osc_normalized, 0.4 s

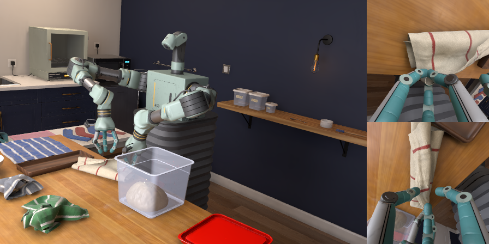R 418 -20 1002, 5 21 -98, -100 -1 -5, 37, tips 0 -27 146, 22 13 146, -22 13 146. L 368 96 956, 3 -33 -94, 75 -62 24, 0, tips 0 5 147, 6 -4 148, -9 -4 149. Base. Camera 1332 1321 1579, -70 -67 -25, -70 70 9

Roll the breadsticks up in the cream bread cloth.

[0.094, -0.073, 0.031, -0.132, 0.111, 0.255, 0.36, 0.000, -0.013, 0.000, 0.019, 0.005, 0.000, -0.017, 0.005, 0.000, 0.000, 0.000, 0.000, 0.000, 0.000, 0.000, 0.90, 0.000, 0.000, 0.000, 0.000, 0.000, 0.000, 0.000, 0.000, 0.000, 0.000, 0.000, 0.000]
